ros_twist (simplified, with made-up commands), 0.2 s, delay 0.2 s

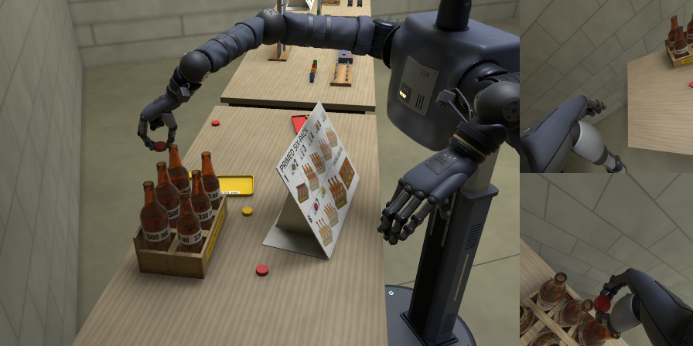R 736 -175 308, 0 0 -100, 95 -32 0, 25, tips 16 27 124, 23 68 125, 7 67 125, -10 43 56, -22 42 51. L 403 412 400, 0 0 -100, -100 0 0, 96, tips 15 12 123, 21 -106 124, 4 -106 125, -13 -107 122, -28 -104 102. Base. Camera 848 918 903, -27 -79 -54, -94 34 -2

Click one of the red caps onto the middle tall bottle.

right_twist: {linear: {x: 0.007, y: 0.028, z: -0.084}, angular: {x: 0.00, y: 0.00, z: 0.00}}
right_gripper: {position: 0.010}
right_thumb: {thumb_x: -0.005, thumb_y: -0.002, thumb_z: -0.002}
right_index: {index_x: 0.001, index_y: 0.006, index_z: 0.005}
right_middle: {middle_x: -0.003, middle_y: 0.010, middle_z: 0.005}
right_ring: {ring_x: 0.000, ring_y: 0.000, ring_z: 0.000}
right_little: {little_x: 0.000, little_y: 0.000, little_z: 0.000}
left_twist: {linear: {x: 0.000, y: 0.000, z: 0.000}, angular: {x: 0.00, y: 0.00, z: 0.00}}
left_gripper: {position: 0.096}
left_thumb: {thumb_x: 0.000, thumb_y: 0.000, thumb_z: 0.000}
left_index: {index_x: 0.000, index_y: 0.000, index_z: 0.000}
left_middle: {middle_x: 0.000, middle_y: 0.000, middle_z: 0.000}
left_ring: {ring_x: 0.000, ring_y: 0.000, ring_z: 0.000}
left_little: {little_x: 0.000, little_y: 0.000, little_z: 0.000}
cmd_vel: {linear: {x: 0.000, y: 0.000}, angular: {z: 0.00}}
